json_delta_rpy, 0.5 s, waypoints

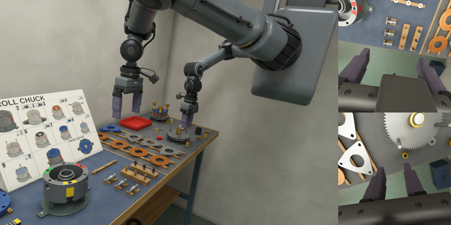R 406 -171 982, 0 0 -100, -17 -99 0, 36. L 447 293 1130, 0 0 -100, 0 -100 0, 94. Base. Camera -32 927 1376, 43 -86 -28, -87 -48 14

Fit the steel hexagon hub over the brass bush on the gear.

{"right": {"position": {"x": 9.8, "y": -195.9, "z": -18.5}, "rotation": {"roll": -0.2, "pitch": 0.1, "yaw": -10.5}}, "left": {"position": {"x": 0.1, "y": 0.2, "z": -0.2}, "rotation": {"roll": 0.1, "pitch": 0.0, "yaw": 0.0}}, "base": {"forward": 0.0, "left": -0.1, "turn_left": 0.0}}
